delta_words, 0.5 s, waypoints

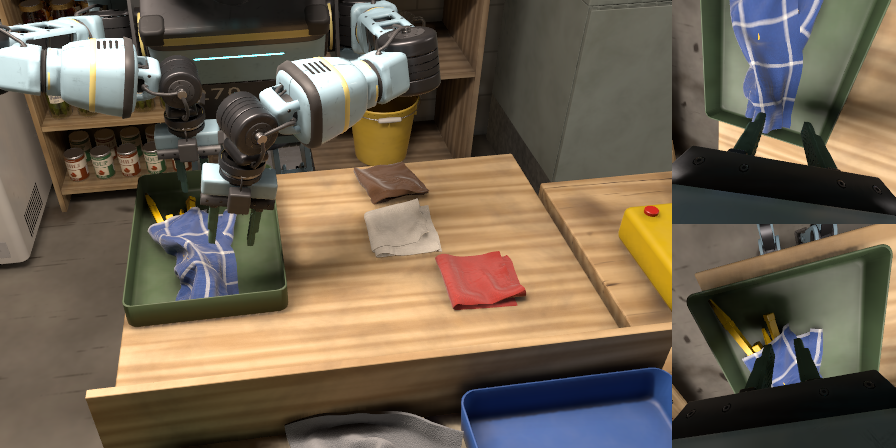R -270 751 1075, -1 100 1, 99 1 15, 28. L -176 715 877, -21 98 -1, 97 21 13, 50. Base. Camera 832, -1 62 78, 100 1 0

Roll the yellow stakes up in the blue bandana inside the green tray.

R right 14 down 32 away 3 tipnear 2 cw 1 tipright 2 close 4 L right 0 B500500500
